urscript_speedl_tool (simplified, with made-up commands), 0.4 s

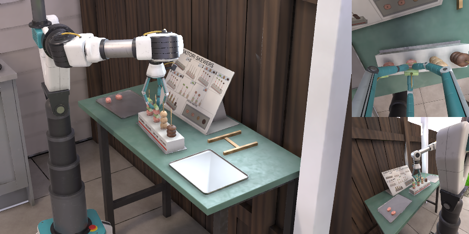R -94 1027 2158, 0 100 0, -19 0 -98, 15, tips 0 -11 198, 11 5 198, -17 9 199. Base. Camera 1156, -1 45 89, 100 1 0

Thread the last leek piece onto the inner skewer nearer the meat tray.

speedl(in_tool([0.000, 0.000, 0.000, 0.00, 0.00, 0.00]), a=5)
rq_move(224)
set_thumb([0.003, -0.008, 0.000])
set_index([0.013, 0.000, 0.001])
set_middle([-0.021, 0.010, 0.004])
set_base([0.000, 0.000, 0.000])
